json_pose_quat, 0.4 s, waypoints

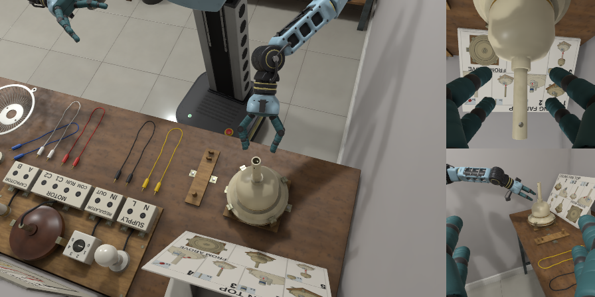R 399 -123 1158, 10 99 -7, 99 -11 -13, 112, tips 19 -66 131, 19 66 131, -19 66 131, -19 -66 131. L 497 480 1024, 73 25 -64, -33 94 -1, 56, tips 19 36 131, 19 -36 131, -19 -36 131, -19 36 131. Base. Camera 883 671 1852, -36 -29 -89, -47 88 -10
{"right": {"position": [0.399, -0.123, 1.158], "rotation": [0.491, -0.574, -0.454, -0.473], "gripper": 0.112, "thumb": [0.019, -0.066, 0.131], "index": [0.019, 0.066, 0.131], "middle": [-0.019, 0.066, 0.131], "ring": [-0.019, -0.066, 0.131]}, "left": {"position": [0.497, 0.480, 1.024], "rotation": [0.420, -0.152, 0.892, 0.067], "gripper": 0.056, "thumb": [0.019, 0.036, 0.131], "index": [0.019, -0.036, 0.131], "middle": [-0.019, -0.036, 0.131], "ring": [-0.019, 0.036, 0.131]}, "base": [0.000, 0.000, 0.000]}

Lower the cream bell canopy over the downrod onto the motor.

{"right": {"position": [0.400, -0.123, 1.158], "rotation": [0.491, -0.574, -0.453, -0.473]}, "left": {"position": [0.483, 0.475, 1.035], "rotation": [0.417, -0.152, 0.894, 0.066], "thumb": [0.019, 0.037, 0.131]}}
